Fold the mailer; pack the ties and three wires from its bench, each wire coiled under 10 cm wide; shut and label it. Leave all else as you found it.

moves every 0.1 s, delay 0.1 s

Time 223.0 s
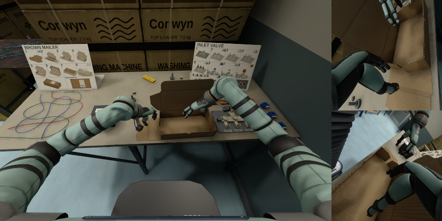C551 R534622342501600500400501494081t513489603i518587605m504589605e594592285 L478623335500600501437500423040t513485604i518434605m503432605e400594282 E500549

R483509498 L500505500500482500500
R484510499 L500505500500482500500
R487512499 L501505500501482500500
R490515499501499500500e487510498 L500506500501482500500
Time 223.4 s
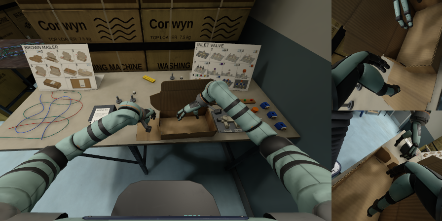C551 R526627342501600500400501494081t513489603i518587605m504589605e589594287 L478626336500600501460501408044t513489604i518432605m503432605e404599280 E500549

R493517498e488511496 L500506500500482500500
R497517499500499500500 L501505500500481500500
R499518499 L501505500500481500500
R500519499 L500507500501482500500
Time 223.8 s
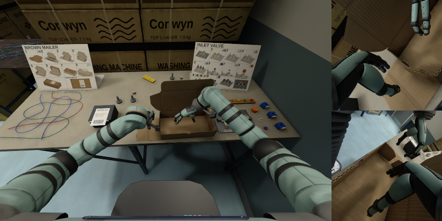C551 R524635342500600500400500492081t513489603i518587605m504589605e585598286 L478629336500600501488501401045t513489604i518432605m503432605e411605278 E500549

R500518499501499500500 L500513501501485501500
R500517499 L501517502500489501500
R500517499 L501511501500494500500
R500516499500500500500 L502503500
